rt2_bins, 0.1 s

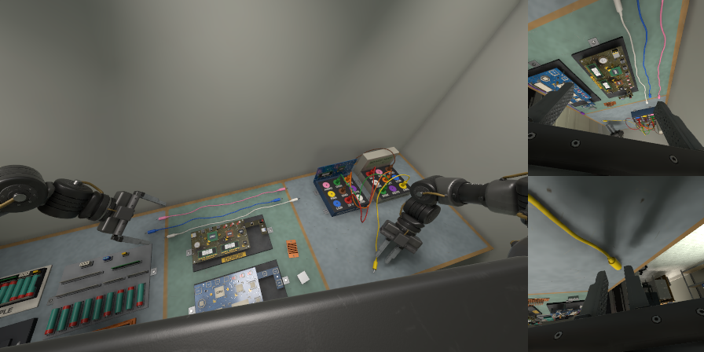R 248 -459 41, -44 50 -75, -75 -66 0, 23. L 420 290 204, 0 -57 -82, 90 -35 24, 110. Base. Head -9 53. Camera 124 -11 766, 60 -9 -80, -15 -99 0

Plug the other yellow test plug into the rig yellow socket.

0 125 131 123 128 128 128 201 128 128 128 128 128 128 0 128 128 128 128 128
